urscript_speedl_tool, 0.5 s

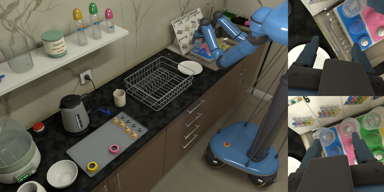R 495 975 1891, -29 88 38, 80 0 60, 67. L 427 981 1763, -3 92 39, 99 -2 12, 72. Base. Camera 1152, -1 66 75, 100 1 0

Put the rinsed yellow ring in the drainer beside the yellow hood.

speedl(in_tool([0.000, 0.000, 0.000, 0.00, 0.00, 0.00]), a=5) # right
rq_move(73) # right
speedl(in_tool([0.000, 0.000, 0.000, 0.00, 0.00, 0.00]), a=5) # left
rq_move(61) # left
set_base([-0.001, 0.075, 0.077])
